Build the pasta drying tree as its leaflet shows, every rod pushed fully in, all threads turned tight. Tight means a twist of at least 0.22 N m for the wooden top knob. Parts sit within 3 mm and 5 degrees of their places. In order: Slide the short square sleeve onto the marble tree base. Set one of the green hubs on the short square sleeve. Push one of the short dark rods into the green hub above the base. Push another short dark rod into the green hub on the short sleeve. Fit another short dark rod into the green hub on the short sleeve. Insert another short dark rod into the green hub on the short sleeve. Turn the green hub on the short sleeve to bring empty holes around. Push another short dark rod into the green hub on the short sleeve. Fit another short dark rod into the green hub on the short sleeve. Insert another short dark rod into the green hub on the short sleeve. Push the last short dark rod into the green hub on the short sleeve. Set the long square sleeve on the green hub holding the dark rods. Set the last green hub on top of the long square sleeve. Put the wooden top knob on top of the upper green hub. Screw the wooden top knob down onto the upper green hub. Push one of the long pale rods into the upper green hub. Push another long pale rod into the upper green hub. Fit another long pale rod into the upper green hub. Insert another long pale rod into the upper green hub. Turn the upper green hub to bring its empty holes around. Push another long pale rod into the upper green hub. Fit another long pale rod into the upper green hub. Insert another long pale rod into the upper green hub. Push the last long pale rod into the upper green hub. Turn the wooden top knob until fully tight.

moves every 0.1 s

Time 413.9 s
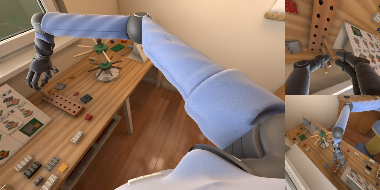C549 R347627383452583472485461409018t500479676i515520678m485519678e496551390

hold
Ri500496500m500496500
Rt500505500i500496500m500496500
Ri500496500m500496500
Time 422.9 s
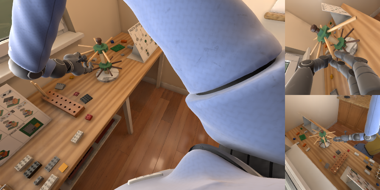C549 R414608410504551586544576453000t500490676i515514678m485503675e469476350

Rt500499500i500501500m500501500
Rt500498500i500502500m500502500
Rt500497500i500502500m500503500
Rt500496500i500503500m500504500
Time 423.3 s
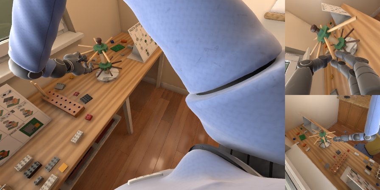C549 R414608411504551586544576453001t500488676i515517678m485505675e469476350

Rt500491500i500506499m500511501
Rt500493500i500505499m500511502
Ri500501500m500510503
Ri500498501m500506502
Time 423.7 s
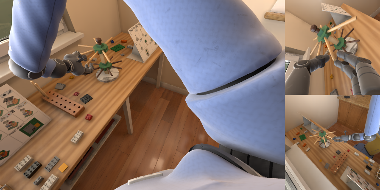C549 R414608411504551586544576453017t500480676i515521678m485517677e469476350

hold
R499494494
R497488488t500499501
R493481481499500501500m500501500
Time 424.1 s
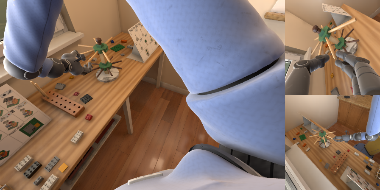C549 R413605407504551586544576453017t500479676i515519678m485519678e469474348

R488478476497500502500
R476482478491501507500
R463489482484503512500e525494516
R457496488479504515500e529502526
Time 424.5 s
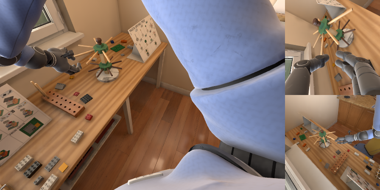C549 R400599399499565576533572439018t500479677i515519678m485519678e475468349

R455501491477505516500e529512532
R455503493476506515500e525520533
R454503494475506514500e520525532
R454502493475507514500
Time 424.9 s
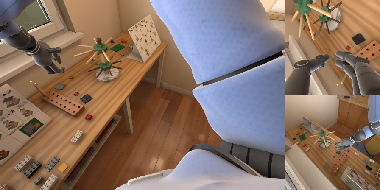C549 R380601395489586549512550415018t500479677i515519678m485519678e484475361

R454503493475508513500
R453505494475508511500
R454505494475508510500
R454505494474509509500e487542514
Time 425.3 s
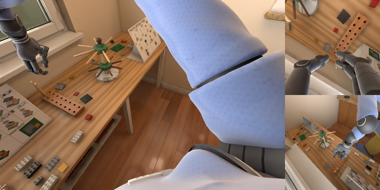C549 R360603391479596517495516401018t500479677i515519678m485519678e484490370

R454505494474509508500
R456506493475509506500
R459509494477508504500
R468515496482506503500
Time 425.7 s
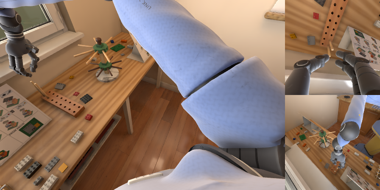C549 R342606388473595485482480404018t500479677i515519678m485519678e473508370

R479522496488505502500
R489522497494503501500
R496518498498501501500
R500512499
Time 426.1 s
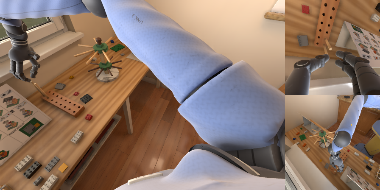C549 R338615388472593477479471407018t500479677i515519678m485519678e467519370

R501507499
hold
hold
R500499499500500500500
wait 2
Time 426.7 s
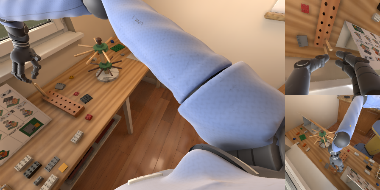C549 R338617388471593477479471407018t500479677i515519678m485519678e467520370

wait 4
R501499499
hold
hold
R501505497
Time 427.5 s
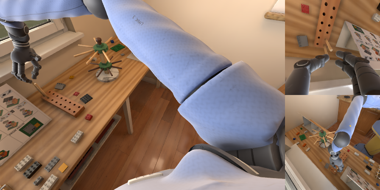C549 R338617388471593477479471407018t500479677i515519678m485519678e467520370

R502511496
R501515498
R500517499
R500514498
